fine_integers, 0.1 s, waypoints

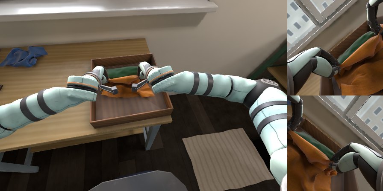R 571 -90 63, 29 16 -95, 96 0 29, 1, tips 13 35 103, 18 47 104, 4 49 104. L 571 58 62, 29 -16 -95, -96 1 -29, 0, tips 13 -37 102, 18 -48 104, 4 -46 103. Base. Camera 200 -16 492, 53 -14 -84, -18 -98 5
57095,-8984,6345,21066,21466,4830,57,1320,3483,10316,1797,4674,10445,376,4927,10434,57141,5768,6229,-20921,21586,-4822,0,1328,-3671,10189,1762,-4758,10402,366,-4617,10345,0,0,0

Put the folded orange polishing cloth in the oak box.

54690,-8912,5321,21059,21468,4841,0,1298,3493,10296,1791,4666,10413,375,4989,10374,54826,5831,5263,-20904,21573,-4817,0,1361,-4156,9998,1732,-4298,10224,366,-4591,10337,-1,-100,-2
